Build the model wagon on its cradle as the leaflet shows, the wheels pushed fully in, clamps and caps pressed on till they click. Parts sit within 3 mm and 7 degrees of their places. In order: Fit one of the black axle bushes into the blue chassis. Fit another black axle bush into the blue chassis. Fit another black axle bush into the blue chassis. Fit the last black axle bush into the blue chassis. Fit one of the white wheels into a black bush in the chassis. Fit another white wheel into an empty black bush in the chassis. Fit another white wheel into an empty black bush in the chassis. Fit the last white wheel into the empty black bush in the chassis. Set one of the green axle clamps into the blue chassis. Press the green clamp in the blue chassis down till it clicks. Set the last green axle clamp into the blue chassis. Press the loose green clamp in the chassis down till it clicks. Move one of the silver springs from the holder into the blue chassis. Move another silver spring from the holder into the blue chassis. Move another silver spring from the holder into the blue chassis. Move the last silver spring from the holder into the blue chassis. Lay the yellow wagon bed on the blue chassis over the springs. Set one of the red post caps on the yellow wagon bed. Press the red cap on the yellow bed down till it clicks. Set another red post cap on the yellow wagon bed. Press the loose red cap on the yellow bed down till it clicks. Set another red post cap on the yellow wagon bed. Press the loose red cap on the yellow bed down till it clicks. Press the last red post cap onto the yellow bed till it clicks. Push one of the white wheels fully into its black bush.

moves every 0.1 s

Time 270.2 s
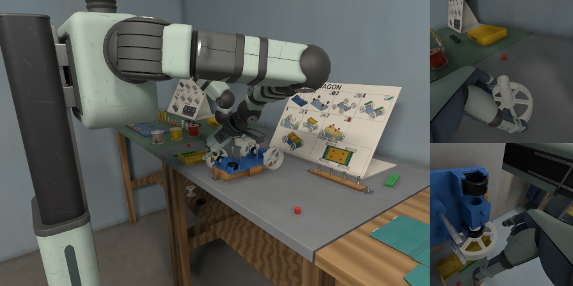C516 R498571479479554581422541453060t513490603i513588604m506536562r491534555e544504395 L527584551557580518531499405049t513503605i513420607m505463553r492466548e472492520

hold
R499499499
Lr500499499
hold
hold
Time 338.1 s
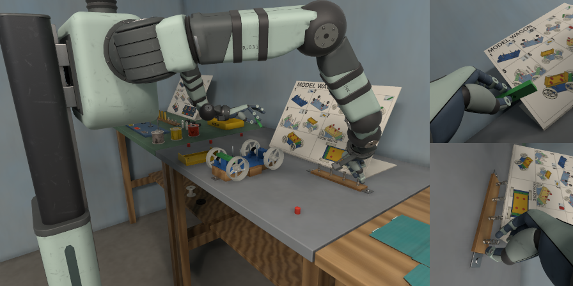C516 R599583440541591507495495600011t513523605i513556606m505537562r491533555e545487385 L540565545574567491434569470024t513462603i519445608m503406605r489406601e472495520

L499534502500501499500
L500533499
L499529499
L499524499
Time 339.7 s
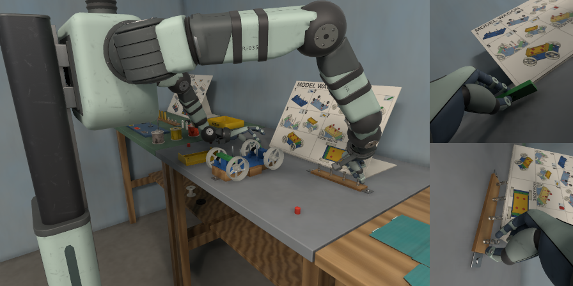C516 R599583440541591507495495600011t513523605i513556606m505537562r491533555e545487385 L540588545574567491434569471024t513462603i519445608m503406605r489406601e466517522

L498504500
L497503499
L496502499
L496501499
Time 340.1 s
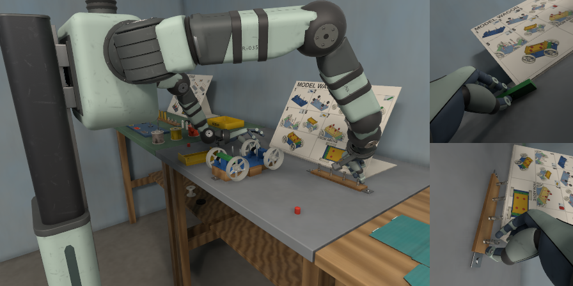C516 R599583440541591507495495600011t513523605i513556606m505537562r491533555e545487385 L539589546574567491434569471024t513462603i519445608m503406605r489406601e465519522

hold
Lt500502500
Lt500505501
hold
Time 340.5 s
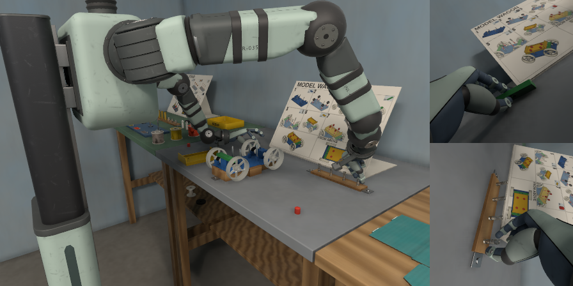C516 R599583440541591507495495600011t513523605i513556606m505537562r491533555e545487385 L539589546574567491434569471026t513465603i518446608m503406605r489406601e465519522

Lt500504500i500498500
Lt500503500i499497500
Lt501501500
Lt501497499
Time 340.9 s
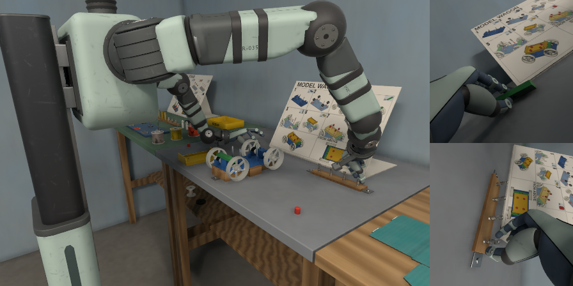C516 R599583440541591507495495600011t513523605i513556606m505537562r491533555e545487385 L539589545574567491434569471026t513465603i518446608m503406605r489406601e465519522

Lt502493498i499497500
Lt502491497
Lt502491497
L499499500t502491497i499497500
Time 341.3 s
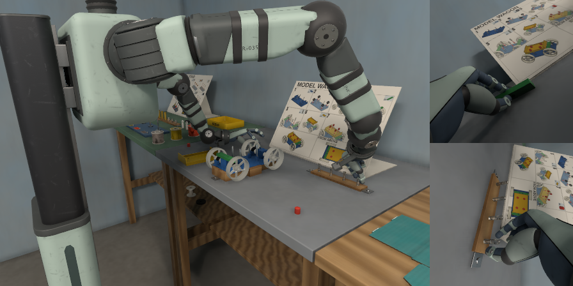C516 R599583440541591507495495600011t513523605i513556606m505537562r491533555e545487385 L539589545574567491434569471023t514461602i517444608m503406605r489406601e465519522

Li500497500
Lt502494498i501498501
Lt502497499i502498500
Lt501501500i502498500
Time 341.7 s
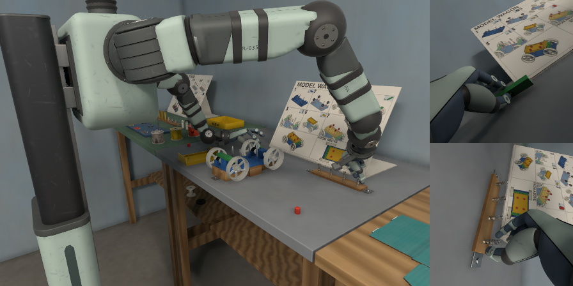C516 R599583440541591507495495600011t513523605i513556606m505537562r491533555e545487385 L539589546574567491434569471022t515458601i518440609m503406605r489406601e465519522

hold
L498499499t499506502i500498500
L496499499i499498500
L494499500t499503501i499498500
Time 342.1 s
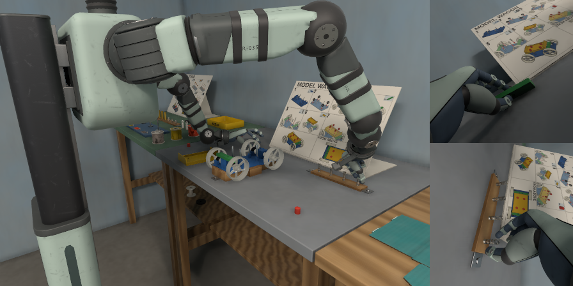C516 R599583440541591507495495600011t513523605i513556606m505537562r491533555e545487385 L538589545574567491434569471028t514463603i518438609m503406605r489406601e465519522

Li499498500
Li500498500
Li500498500
L498499499i500498500
L496498499i500498500
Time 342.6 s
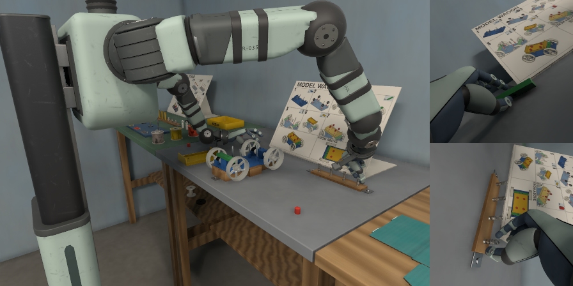C516 R599583440541591507495495600011t513523605i513556606m505537562r491533555e545487385 L537589546574567491434569471030t514463603i518435609m503406605r489406601e465519522

L494498499i500498500
L493498499i500498500
L492499499i500498500
L492499499i500498500
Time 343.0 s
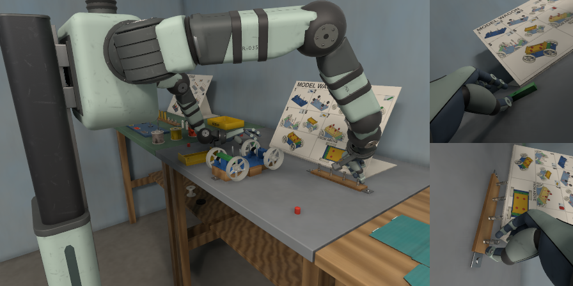C516 R599583440541591507495495600011t513523605i513556606m505537562r491533555e545487385 L535589546574567492434569471031t514463603i518433609m503406605r489406601e465518522

L493496500i500498500
L495490500i500498500
L499488500501501504500i500498500
L502489500503502510500i500498500
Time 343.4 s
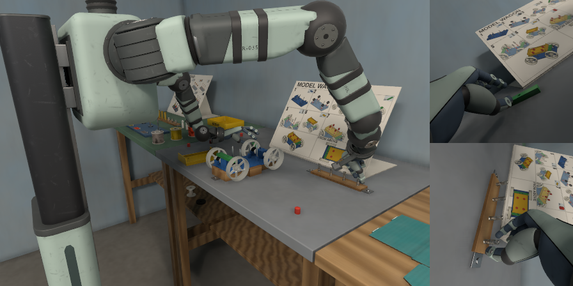C516 R599583440541591507495495600011t513523605i513556606m505537562r491533555e545487385 L534586546572568491432568471032t514463603i518430609m503406605r489406601e466514522

L504491500504504514500i500498500
L504492499504504516500i500498500
L504492500504504516500i500498500
L504493500503504515500i500498500
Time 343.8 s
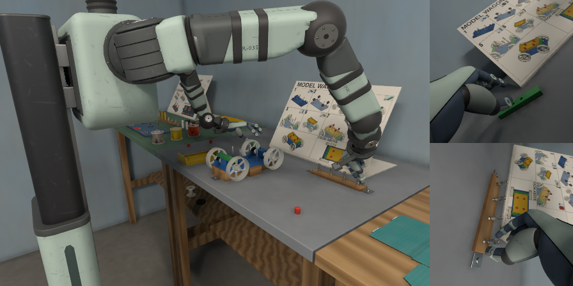C516 R599583440541591507495495600011t513523605i513556606m505537562r491533555e545487385 L535583545555583492417553480033t514463603i518428608m503406605r489406601e472500519

L504495500503504516500i500498500
L504495500504504516500i500498500
L505496500504504515500i500498500
L505497500504504515500i500498500
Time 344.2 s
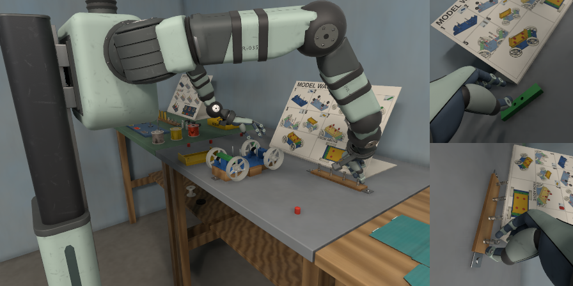C516 R599583440541591507495495600011t513523605i513556606m505537562r491533555e545487385 L537582545534594494406533488034t514463603i518426608m503406605r489406601e476492514

L504498500504504516500i500498500
L504499499503504516500i500498499
L505500499503504516500i500498499
L505501499504504515500
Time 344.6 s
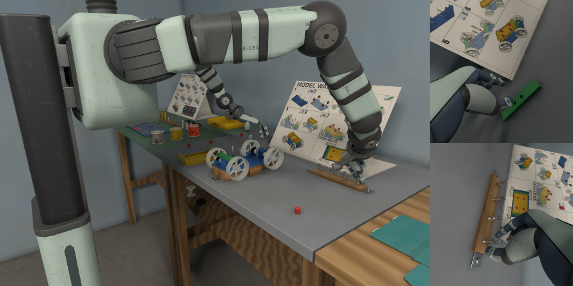C516 R599583440541591507495495600011t513523605i513556606m505537562r491533555e545487385 L539582545510599499401510496034t514463603i518426608m503406605r489406601e479490510

L503501498503503511500i500497500
L500500499i500497500
L499499500500501501500
Li500498499
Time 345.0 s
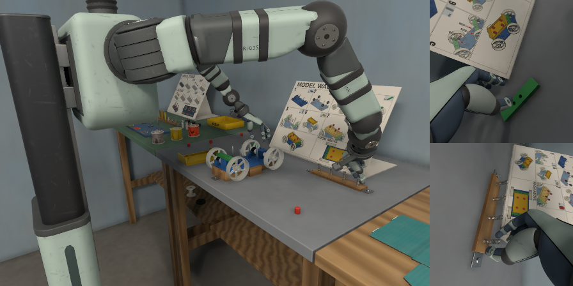C516 R599583440541591507495495600011t513523605i513556606m505537562r491533555e545487385 L540583545500600501400500499035t514463603i518424608m503406605r489406601e479491508

L498499500
Lt500503501i499499500m500505501r500504501
Lt499527502i496501498m500544488r501543494
Lt499529502i495497497m502557459r502560467
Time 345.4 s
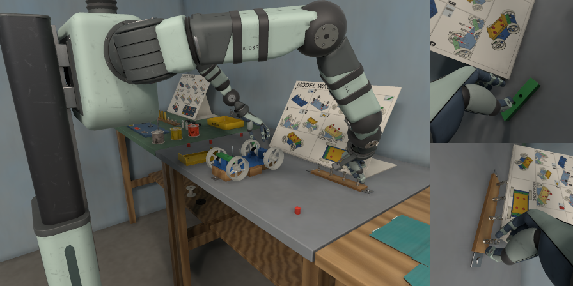C516 R599583440541591507495495600011t513523605i513556606m505537562r491533555e545487385 L540583545500600501400500499034t514469604i517425608m503418605r489418603e479491509

Lt500528501i496494497r503549453
Lt499523500i498491499
Lt500518499i500492499
Lt500515498i500493499m500500497r500500495
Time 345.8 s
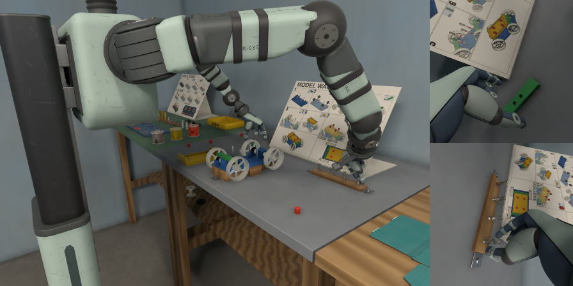C516 R599583440541591507495495600011t513523605i513556606m505537562r491533555e545487385 L540583545500600501400500499049t512502605i513417605m505464564r492467557e479491509

Li500494499m500500498
Li500495499
hold
Li500501500
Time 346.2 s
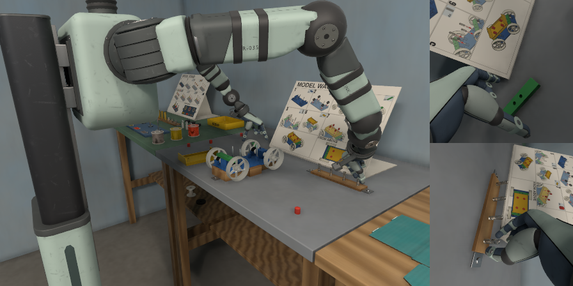C516 R599583440541591507495495600011t513523605i513556606m505537562r491533555e545487385 L540583545500600501400500499060t513510603i513411604m505464562r492467556e479491509

L499502499500498500500t500497501i500504501
L500507497498495500500t500493501i500507501
L500511497498496500500t500490501i500509501
L499512499t500489500i500510500
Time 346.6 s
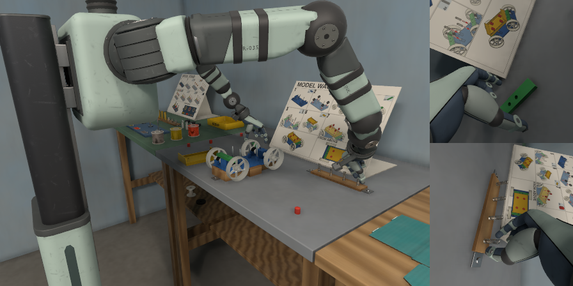C516 R599583439541591507495495600011t513523605i513556606m505537562r491533555e545487385 L540586544500600500400500494047t513502605i513420605m505464562r492467556e479493508

L498510499t500489500i500511500
L498506500t500489500i500511500
L498503500t500489500i500511500
Lt500489500
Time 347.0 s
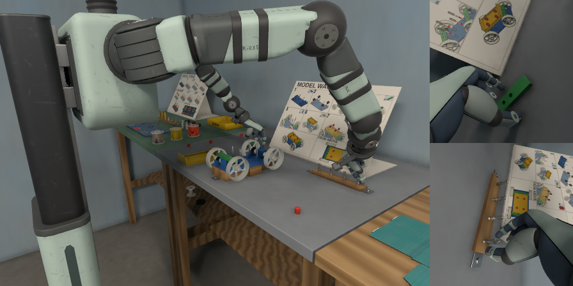C516 R599583440541591507495495600011t513523605i513556606m505537562r491533555e545487385 L540589544500600500400499494028t513489605i513434605m505464562r492467556e479495509

Lt500492500i500505500
Lt500498500i500504500
Lt500498500
Li500503500
Lt500499500i500501500
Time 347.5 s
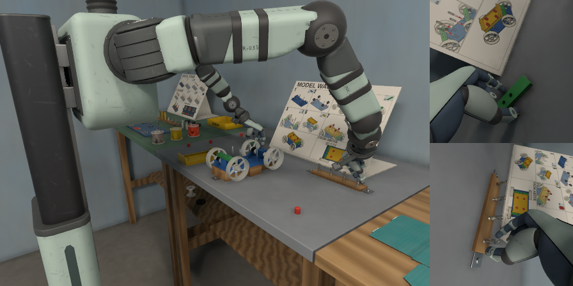C516 R599583440541591507495495600011t513523605i513556606m505537562r491533555e545487385 L540589544500600500400500494019t513484605i513439605m505464562r492467556e479495509

Re500503501 Lt500498500i500502500e494498510
Re500503500 L499499501t500499500i499500500e490495516
L498499501500499499500e490495516
Le489498515
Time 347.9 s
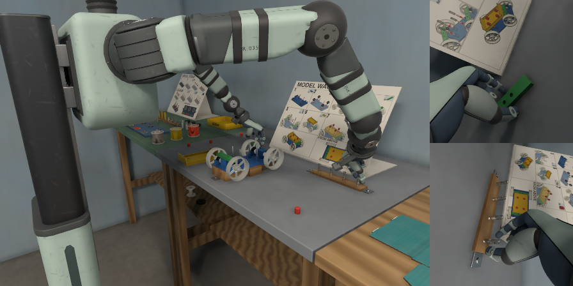C516 R599583440541591507495495600011t513523605i513556606m505537562r491533555e545487384 L540589544500600499400500494018t513483605i512439605m505464562r492467556e476493514

Re500503501 L498500500e489500516
Le486501519
L498500500e487502516
L498501501e489505513
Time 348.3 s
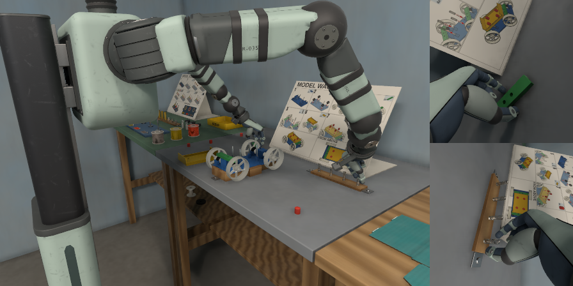C516 R599583440541591507495495600011t513523605i513556606m505537562r491533555e545488384 L540589544500600499400500494018t513483605i512439605m505464562r492467556e471491521

Lt499500500e488506513
Le488508514
Le489508511
Le489509511
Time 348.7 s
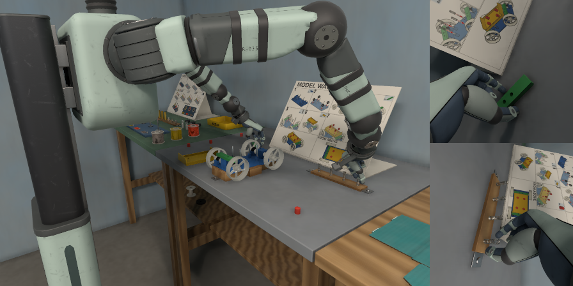C516 R599583440541591507495495600011t513523605i513556606m505537562r491533555e545488384 L540589544500600499400500494018t513482605i512439605m505464562r492467556e466492527

Re500502502 Lt499497500i500502500e491511509
L498501501t499495500i500505500
hold
Lt499495500i500505500
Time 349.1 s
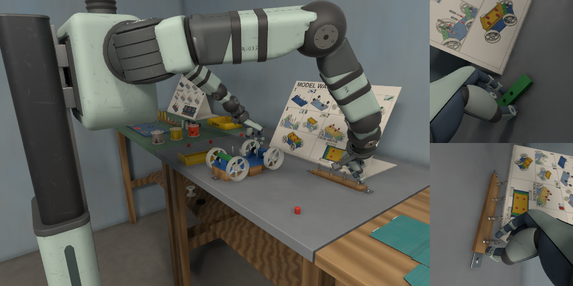C516 R599583440541591507495495600011t513523605i513556606m505537562r491533555e545488384 L540588544500600499400500494014t513480605i512443605m505464562r492467556e463494529

Lt499494500i500505500
Li501505500
Lt500494499i501505500
Lt500493499i501505500
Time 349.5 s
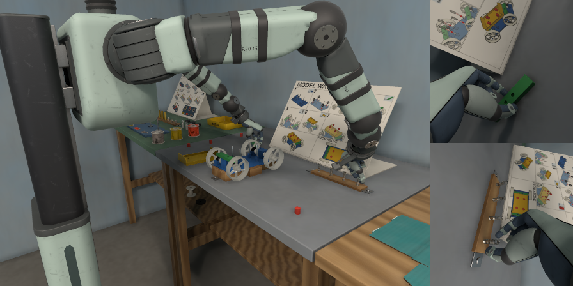C516 R599583440541591507495495600011t513523605i513556606m505537562r491533555e545488384 L540588544500600499400500494009t513478605i513447606m505464562r492467556e463494529

Lt500495499i500502500
Lt500491498i501506498m500500499r500499499
Lt500487496i501510496m500500497r500500497
Lt501486496i502511496
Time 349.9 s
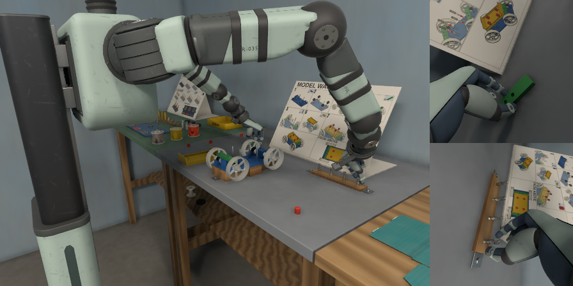C516 R599583440541591507495495600011t513523605i513556606m505537562r491533555e545488384 L540588544500600499400500494007t513476605i513448605m505464561r492466554e463494529

L499501500t501486496i502512496m500500497r500500498
L499499500m500500497r500500498
L499496500r500500498
L500492500
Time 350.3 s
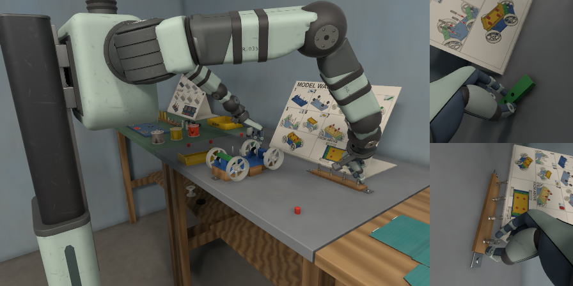C516 R599583440541591507495495600011t513523605i513556606m505537562r491533555e545488384 L540588545500600499400500494007t513476605i514448605m505463557r492466552e463493529

L496488497500499500500i501511496m500500497r500500498
L486480490
L478473481500498500500
L475469471500496500500m500500498r500499498
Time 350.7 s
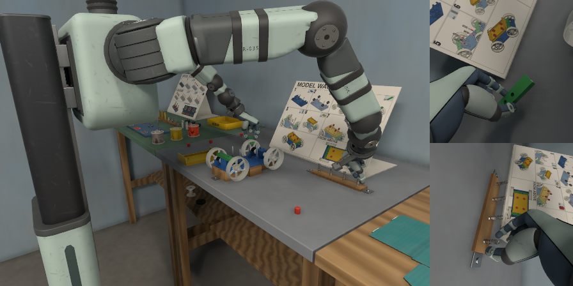C516 R599583440541591507495495600011t513523605i513556606m505537562r491533555e545487384 L534578539500600499400500492007t513476605i513448605m505463555r492466550e460482532

L476468465500494500500e484462501
L479469459500492500500e488467497
L483473455499490501500m500499499r500499499
L487477451499489501500
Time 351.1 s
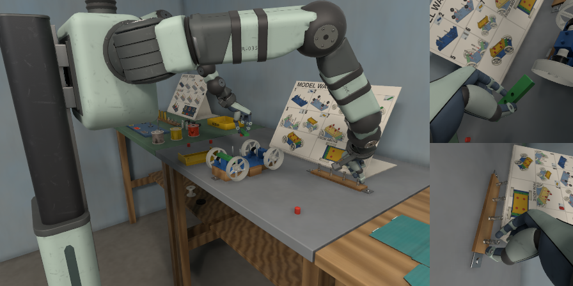C516 R599583440541591507495495600011t513523605i513556606m505537562r491533555e545488384 L525565521500600499402500479007t513476605i513448605m506463553r492465548e454466530

L492480448500488500500
L498485447500486500500r500499499
L505491448500484501500
L515501451500483501500
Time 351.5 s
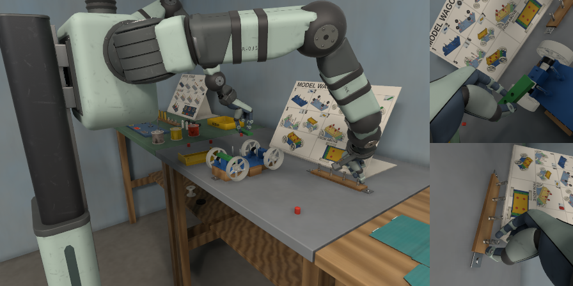C516 R599583440541591507495495600011t513523605i513556606m505537562r491533555e545488384 L525560498500600500409500459007t513476605i513448605m506462553r491464547e464458516

L524510460500484500500
L528518479499489499500
L526520496499494499500
L518516505
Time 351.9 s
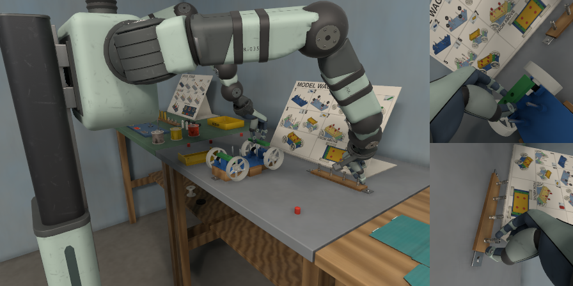C516 R599583439541591507495495600011t513523605i513556606m505537562r491533555e545488384 L536568490500600499416499446007t513476605i513448605m506462553r492464547e477466501

L510510505
L503504503501500500500
hold
L499499500
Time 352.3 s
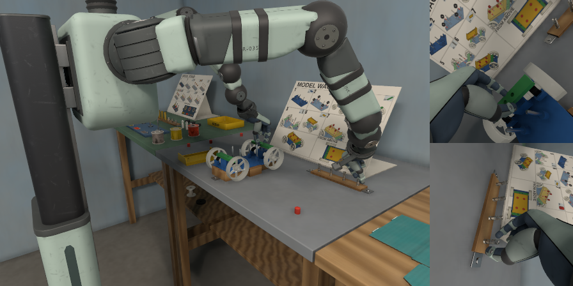C516 R599583439541591507495495600011t513523605i513556606m505537562r491533555e545487384 L538569491500600500416500446007t513476605i513448605m506462553r492464547e479469500

hold
hold
L498502502499500500500
L498503503498500500500
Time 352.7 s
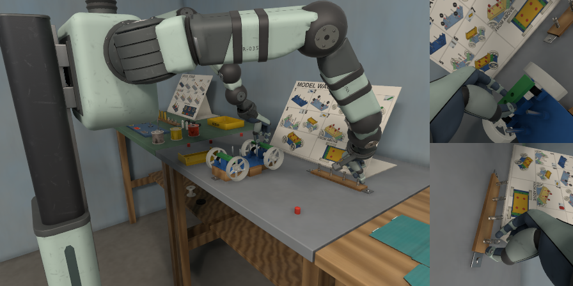C516 R599583440541591507495495600011t513523605i513556606m505537562r491533555e545488384 L538570491499600499416499446007t513476605i513448605m506462553r492464547e479470500

hold
L498500501
hold
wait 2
L499499501500501500500
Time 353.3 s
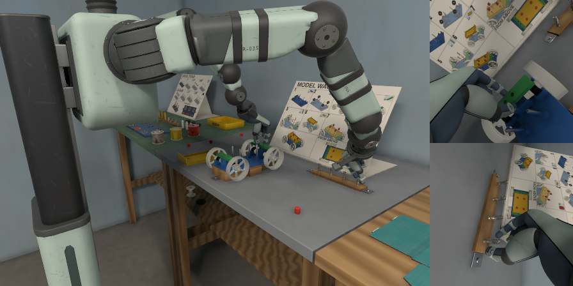C516 R599583439541591507495495600011t513523605i513556606m505537562r491533555e545488384 L538571492499600498416498446007t513476605i513448605m506462553r492464547e478470501

L498500500
L498502500
L498504500
L499504500
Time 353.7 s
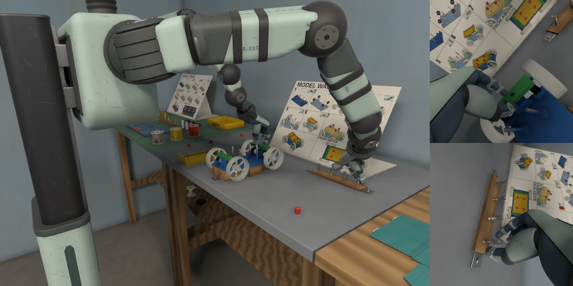C516 R599583440541591507495495600011t513523605i513556606m505537562r491533555e545488384 L538572492499600498416498447007t513476605i513448605m506462553r492464547e478471502

L499504500
hold
hold
hold
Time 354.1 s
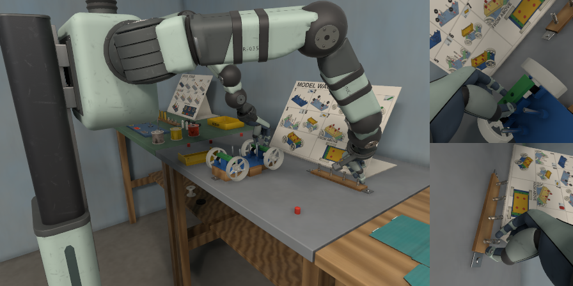C516 R599583440541591507495495600011t513523605i513556606m505537562r491533555e545488384 L538573492499600498416498447007t513475605i513448605m506462553r492464547e479472501

Lt501492498i501508498
Lt500498500i500502500
Lt500501500i500499500
hold
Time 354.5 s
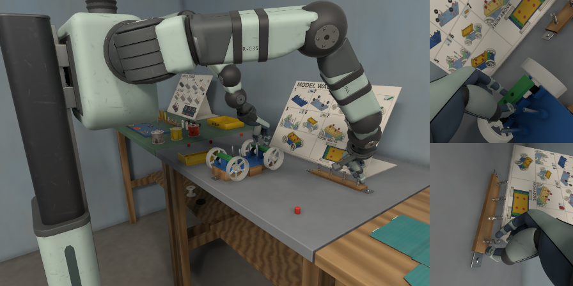C516 R599583440541591507495495600011t513523605i513556606m505537562r491533555e545488384 L538573492499600498415498447009t513476605i513447606m506462553r492464547e479472501

Lt500501500
Lt500501500i500499500
Lt500504500i500497500
Lt500506500i500492500m500501503r500501503
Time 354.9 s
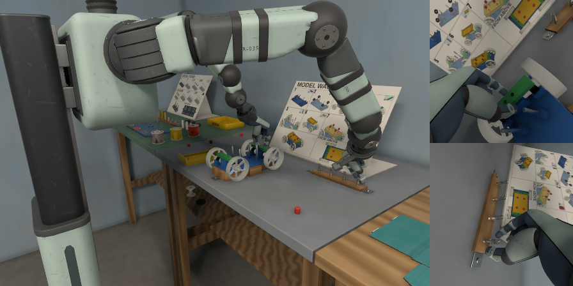C516 R599583440541591507495495600011t513523605i513556606m505537562r491533555e545488384 L538573492499600498415498447012t513478605i513445606m506462553r492464547e479472501

Lt500505500i500494500m500502504r500501504
Lm500502506r500501504
Lm500500505r500501505
Lm500499505r500501504
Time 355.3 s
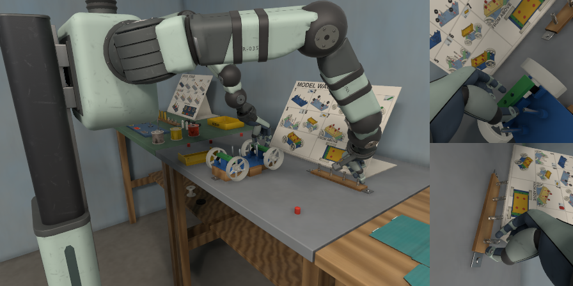C516 R599583440541591507495495600011t513523605i513556606m505537562r491533555e545488384 L538573492499600498415498447018t512483605i513439606m506464559r492465552e479472501

L498497500r500501504
L498491500
L496488498
L489492492
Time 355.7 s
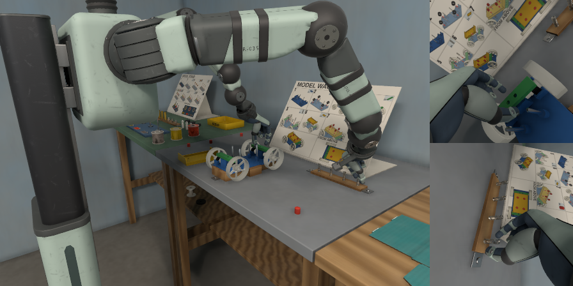C516 R599583440541591507495495600011t513523605i513556606m505537562r491533555e545488384 L538570491499600498415498447019t512483605i513439606m506463562r492466555e478469501

L485498488
L490502492m500500501
L496503498
Lt500499500
